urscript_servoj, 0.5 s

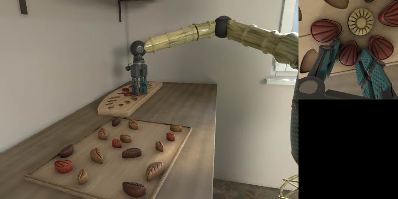R joints 115 49 55 85 108 76 62, 836 -392 46, 0 1 -100, -53 -85 -1, 45. Torso joints 478. Base. Camera 465 766 362, 25 -92 -29, -97 -26 -2
servoj([2.0022, 0.8548, 0.9678, 1.4914, 1.8820, 1.3289, 1.0750])
rq_move(152)
set_torso([0.478])
set_base([0.000, 0.000, 0.0000])

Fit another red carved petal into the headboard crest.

servoj([2.0229, 0.8517, 0.9730, 1.4921, 1.8937, 1.3509, 1.0689])
rq_move(158)
